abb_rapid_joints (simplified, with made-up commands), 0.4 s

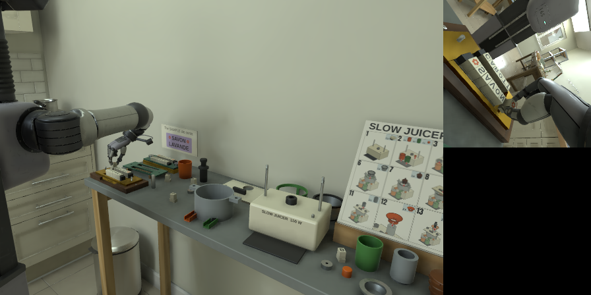R joints 92 12 64 50 -26 -93 -132, 489 14 902, -9 26 -96, -91 38 18, 6, tips 13 26 104, 13 51 105, 5 38 53, -8 36 47. Torso joints 767. Base. Camera -530 -792 1331, 91 30 -28, 32 -95 2
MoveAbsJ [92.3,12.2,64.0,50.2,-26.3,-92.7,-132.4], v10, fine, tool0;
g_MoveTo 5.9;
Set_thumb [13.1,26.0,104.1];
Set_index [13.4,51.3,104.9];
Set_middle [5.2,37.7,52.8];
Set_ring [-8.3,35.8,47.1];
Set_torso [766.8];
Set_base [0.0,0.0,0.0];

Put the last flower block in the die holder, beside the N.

MoveAbsJ [91.7,10.6,63.5,47.8,-27.0,-95.8,-134.3], v30, fine, tool0;
g_MoveTo 0.0;
Set_thumb [13.8,39.0,100.1];
Set_index [15.3,38.6,100.2];
Set_middle [5.2,37.7,52.7];
Set_ring [-8.3,35.8,47.0];
Set_base [0.0,-0.1,0.0];
